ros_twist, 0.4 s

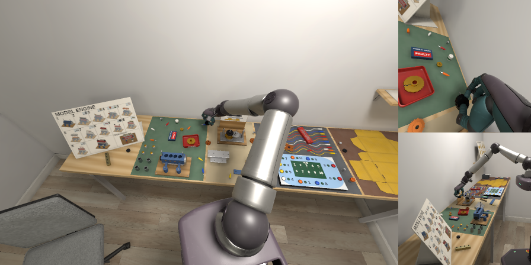R 676 -98 117, 2 1 -100, 90 43 3, 6, tips 18 32 106, 18 62 108, 6 45 63, -10 43 57, -22 41 51. Base. Camera 17 133 879, 61 -16 -78, -25 -97 0

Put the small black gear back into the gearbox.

twist: {linear: {x: -0.123, y: -0.197, z: 0.000}, angular: {x: 0.00, y: 0.00, z: 0.00}}
gripper: {position: 0.000}
thumb: {thumb_x: -0.001, thumb_y: 0.003, thumb_z: -0.001}
index: {index_x: 0.000, index_y: -0.003, index_z: -0.001}
middle: {middle_x: 0.000, middle_y: 0.000, middle_z: 0.000}
ring: {ring_x: 0.000, ring_y: 0.000, ring_z: 0.000}
little: {little_x: 0.000, little_y: 0.000, little_z: 0.000}
cmd_vel: {linear: {x: 0.000, y: 0.000}, angular: {z: 0.000}}
